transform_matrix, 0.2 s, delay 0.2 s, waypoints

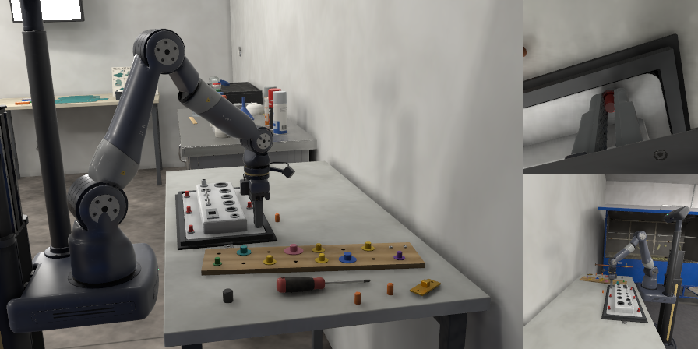R 446 155 35, -1 1 -100, -1 -100 -1, 10. Base. Camera 237 -1196 531, 16 95 -26, 99 -17 -3
matrix: 1.000 -0.014 -0.008 0.446 -0.014 -1.000 0.006 0.155 -0.008 -0.005 -1.000 0.035; gripper: 0.010
base: 0.000 0.000 0.000

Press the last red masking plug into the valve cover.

matrix: 1.000 -0.018 -0.004 0.445 -0.018 -1.000 0.002 0.154 -0.004 -0.001 -1.000 0.020; gripper: 0.000
base: 0.001 0.001 0.000
